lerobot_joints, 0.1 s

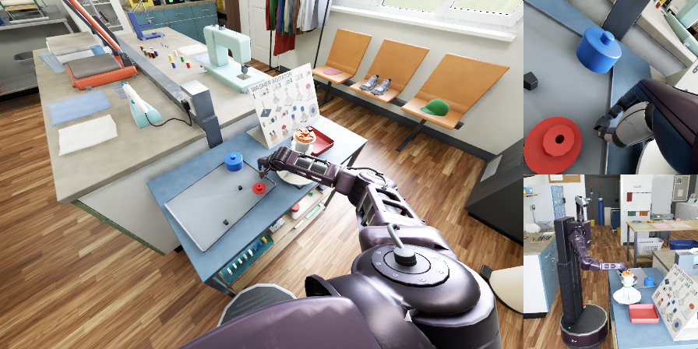R joints 43 46 -60 86 43 -48 36, 559 -205 829, -1 8 -100, 99 12 0, 2, tips 12 29 104, 13 49 106, 5 37 55, -8 35 49, -18 33 45. Torso joints 707. Base. Head -22 51. Camera 122 -30 1422, 58 -23 -78, -37 -93 0
{"j1.pos": 43.1, "j2.pos": 45.9, "j3.pos": -60.0, "j4.pos": 86.4, "j5.pos": 42.6, "j6.pos": -47.6, "j7.pos": 36.4, "grip.pos": 2, "thumb_x.pos": 12.2, "thumb_y.pos": 28.7, "thumb_z.pos": 104.5, "index_x.pos": 13.1, "index_y.pos": 49.1, "index_z.pos": 106.0, "middle_x.pos": 5.4, "middle_y.pos": 36.9, "middle_z.pos": 55.0, "ring_x.pos": -8.2, "ring_y.pos": 34.6, "ring_z.pos": 49.3, "little_x.pos": -17.8, "little_y.pos": 33.2, "little_z.pos": 44.7, "t1.pos": 707.1, "forward.pos": 0.0, "left.pos": 0.0, "turn_left.pos": 0.0, "pan.pos": -21.5, "tilt.pos": 51.5}

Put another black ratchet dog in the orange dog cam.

{"j1.pos": 45.7, "j2.pos": 49.0, "j3.pos": -58.4, "j4.pos": 91.8, "j5.pos": 45.9, "j6.pos": -52.3, "j7.pos": 36.5, "grip.pos": 0, "thumb_x.pos": 12.8, "thumb_y.pos": 37.3, "thumb_z.pos": 101.8, "index_x.pos": 14.1, "index_y.pos": 40.0, "index_z.pos": 103.0, "middle_x.pos": 5.4, "middle_y.pos": 37.9, "middle_z.pos": 54.0, "ring_x.pos": -8.2, "ring_y.pos": 34.8, "ring_z.pos": 49.1, "little_x.pos": -17.8, "little_y.pos": 34.2, "little_z.pos": 43.7, "t1.pos": 707.1, "forward.pos": 0.0, "left.pos": 0.1, "turn_left.pos": 0.0, "pan.pos": -21.5, "tilt.pos": 51.5}
